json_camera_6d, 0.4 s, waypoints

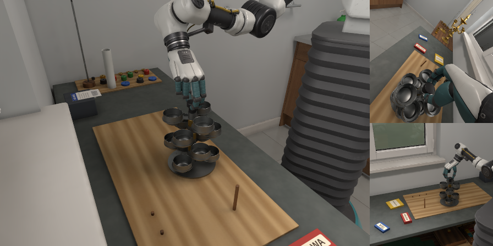R 20 -59 700, 0 85 52, 40 48 -78, 28, tips 14 25 124, 24 68 126, 6 68 126, -10 40 66, -22 39 60. Base. Camera 1320, 0 -85 -52
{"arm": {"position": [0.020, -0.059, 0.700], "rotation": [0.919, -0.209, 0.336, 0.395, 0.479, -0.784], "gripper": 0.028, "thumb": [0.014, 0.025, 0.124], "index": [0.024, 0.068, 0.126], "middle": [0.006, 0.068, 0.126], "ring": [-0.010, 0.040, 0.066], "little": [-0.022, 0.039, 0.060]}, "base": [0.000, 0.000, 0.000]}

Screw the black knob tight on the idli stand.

{"arm": {"position": [0.020, -0.058, 0.701], "rotation": [0.977, 0.114, -0.182, -0.215, 0.509, -0.833], "gripper": 0.010, "thumb": [0.017, 0.043, 0.119], "index": [0.023, 0.059, 0.123], "middle": [0.006, 0.059, 0.122], "ring": [-0.010, 0.040, 0.061], "little": [-0.020, 0.039, 0.055]}, "base": [0.000, 0.000, 0.000]}
